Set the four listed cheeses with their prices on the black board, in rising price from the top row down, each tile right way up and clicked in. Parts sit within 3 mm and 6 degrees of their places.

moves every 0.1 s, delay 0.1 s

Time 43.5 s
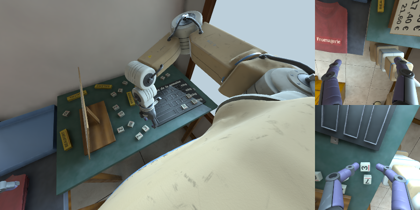C554 R490629314501600500570499428041t500471646i500529647e525535344 L402577236500600500577500564126t500575646i500426647e389493185 E460554

R492504495500499501500
hold
hold
hold
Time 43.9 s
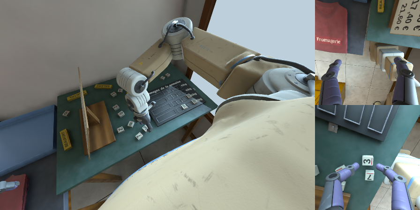C554 R485632311501600500571499430041t500471646i500529647e520537341 L402577236500600500577500564126t500575646i500426647e388493185 E460554

hold
hold
R502499501
R503500501
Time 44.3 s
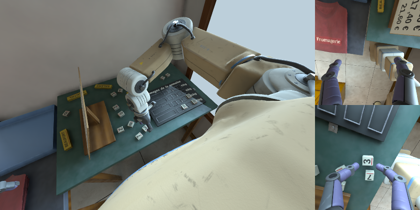C554 R485632311500600500571500430041t500471646i500529647e520537342 L402577236500600500577500564126t500575646i500426647e388493185 E460554

hold
hold
hold
R501506499
R501514499500499500500e498507499
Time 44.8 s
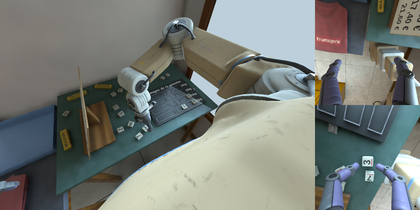C554 R485632311500600500571500430041t500471646i500529647e520537342 L402577236500600500577500564126t500575646i500426647e388493185 E460554

R502514499
R501509500t500505500i500495500
R501505500
Rt500505500i500495500
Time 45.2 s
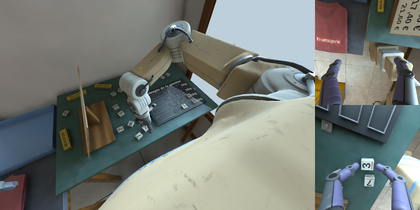C554 R485637311501600500572499430037t500473646i500527647e519540341 L402576236500600500577500564126t500575646i500426647e389493185 E460554

R501500499t500505500i500495500
Rt500505500i500495500
Rt500501500i500499500
Rt500512495i500481493
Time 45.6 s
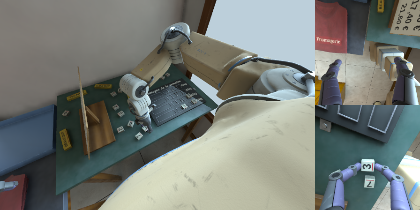C554 R485638311501600500572500430029t500478646i500523647e519540341 L402576236500600500577500564126t500575646i500426647e389493185 E460554

R502497500t500524489i500464482
R501490500t500533482i500454471
R502481500t500531483i500455472
R509474504500501500500t500531484i500454472
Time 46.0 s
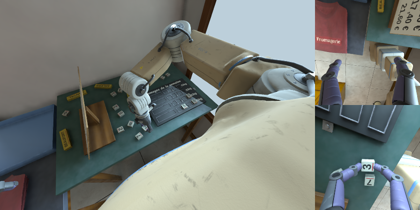C554 R485635311500600500572499430025t500480645i500522646e519539341 L402576236500600500577500564126t500575646i500426647e389493185 E460554

R518471510500503500500
R531476518500505500500
R541484524499507499500
R547490529500508499500
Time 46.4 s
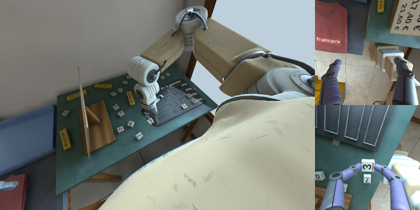C554 R495624317500600500568500426025t500480645i500522646e529532346 L402576236500600500577500564126t500575646i500426647e389493185 E460554

R550495530500508500500e560494510
R551499530500508500500
R552502530500508499500
R550506528500508499500
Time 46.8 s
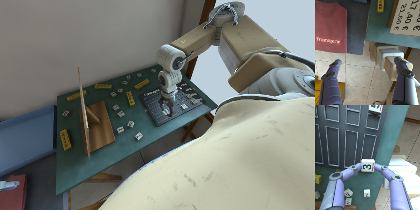C554 R519624332500600499557499418025t500480645i500522646e563531350 L402577236500600500577500564126t500575646i500426647e388493185 E460554

R544509526500507500500
R536511521501506500500
R525510514501504499500
R515507509501503499500
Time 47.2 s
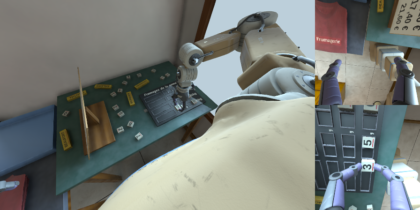C554 R534628341500600499550499413025t500480645i500522646e579534346 L402576236500600500577500564126t500575646i500426647e388493185 E460554

R508504504
R503501501
R501499499
hold
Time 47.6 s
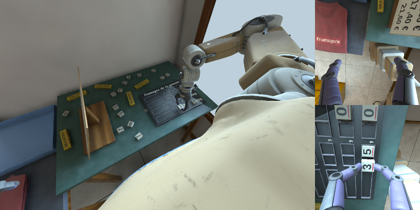C554 R537630343500600500548499412025t500480645i500522646e584536344 L402577236500600500577500564126t500575646i500426647e388493185 E460554

hold
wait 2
R499499499
R498498498
hold
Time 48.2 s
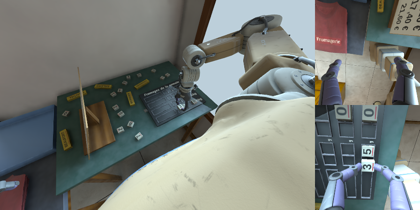C554 R537630343501600500548500412025t500480645i500522646e583536344 L402577236500600500577500564126t500575646i500426647e388493185 E460554

hold
R500499499
hold
R500501499
R501505500500501500500
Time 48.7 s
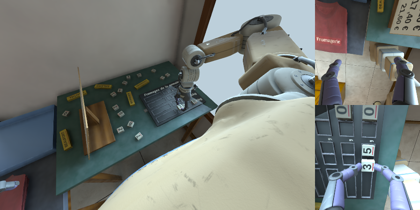C554 R537630343500600500548500412025t500480645i500522646e583536344 L402577236500600500577500564126t500575646i500426647e388493185 E460554

R501508500
R501507499
R500506499
R500505499
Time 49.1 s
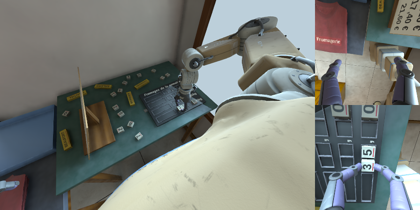C554 R537634343501600500547499412025t500480645i500522646e582537345 L402577236500600500577500564126t500575646i500426647e388493185 E460554

R500506499
R500507499
R500507499
hold
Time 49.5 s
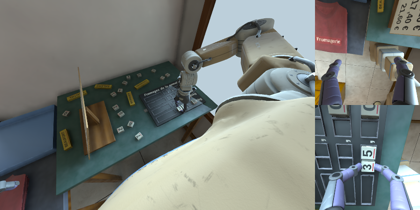C554 R537636343501600500547500412025t500480645i500522645e582538345 L402577237500600500577500564126t500575646i500426647e388493185 E460554

R500506499
hold
hold
R500503499t500518493i500472489
R500500499t500502500i500497500
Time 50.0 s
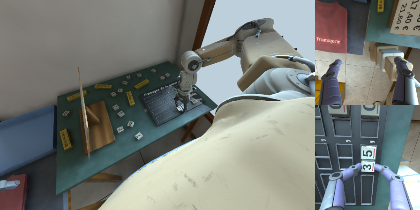C554 R537636343501600500547499412025t500480645i500522645e581538346 L402577237500600500577500564126t500575646i500426647e388493186 E460554

R500498499t500498500i500501500
R500496499t500496500i500503500
R500490498t500496500i500503500
R498483498500501500500
